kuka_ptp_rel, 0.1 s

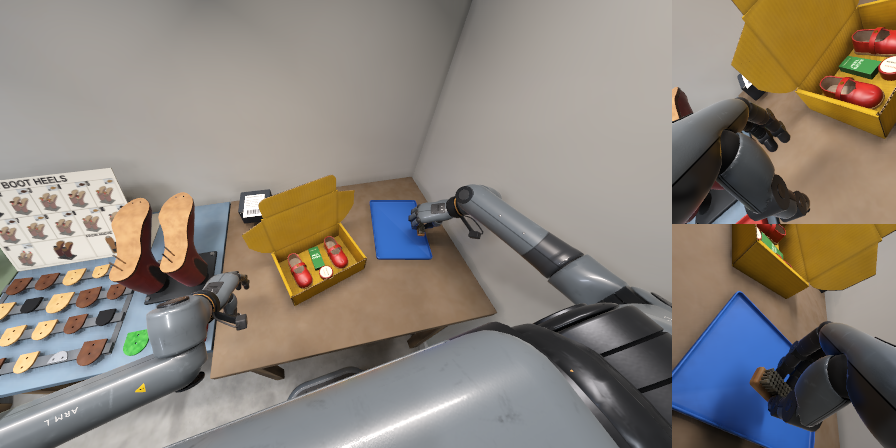R joints -7 60 -3 96 88 -53 -76, 497 -454 89, 28 -14 -95, 45 89 -1, 15, tips 16 31 123, 25 64 124, 6 62 125, -14 59 121. L joints 23 77 -73 141 1 -59 82, 391 155 138, 0 1 -100, -98 21 0, 62, tips 17 -8 123, 27 -86 124, 6 -86 125, -16 -87 121. Torso joints 745. Base. Head -17 52. Camera 122 -22 713, 59 -18 -78, -30 -95 0

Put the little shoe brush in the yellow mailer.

R: PTP_REL {A1 -0.03, A2 0.03, A3 0.08, A4 0.03, A5 0.03, A6 -0.04, A7 0.01}
R: GRIP(0.1)
